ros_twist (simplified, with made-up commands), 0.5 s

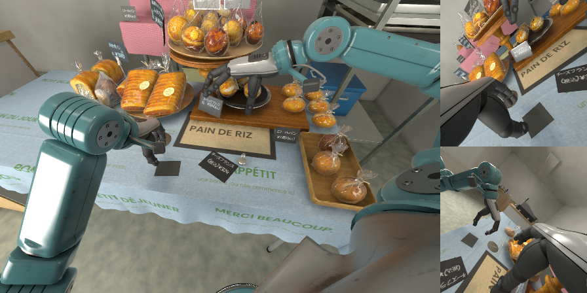R 519 -270 176, 26 26 -93, 66 65 37, 96, tips 15 -12 123, 21 106 124, 4 106 125. L 559 -70 77, 1 -1 -100, -82 57 -2, 49, tips 15 -15 124, 21 -78 125, 4 -79 125. Camera 238 -45 417, 53 -38 -76, -58 -82 0

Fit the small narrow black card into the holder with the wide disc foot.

right_twist: {linear: {x: 0.000, y: 0.000, z: 0.000}, angular: {x: 0.00, y: 0.00, z: 0.00}}
right_gripper: {position: 0.096}
right_thumb: {thumb_x: 0.000, thumb_y: 0.000, thumb_z: 0.000}
right_index: {index_x: 0.000, index_y: 0.000, index_z: 0.000}
right_middle: {middle_x: 0.000, middle_y: 0.000, middle_z: 0.000}
left_twist: {linear: {x: 0.003, y: -0.003, z: -0.088}, angular: {x: 0.01, y: 0.00, z: 0.00}}
left_gripper: {position: 0.049}
left_thumb: {thumb_x: 0.000, thumb_y: 0.000, thumb_z: 0.000}
left_index: {index_x: 0.000, index_y: 0.000, index_z: 0.000}
left_middle: {middle_x: 0.000, middle_y: 0.000, middle_z: 0.000}
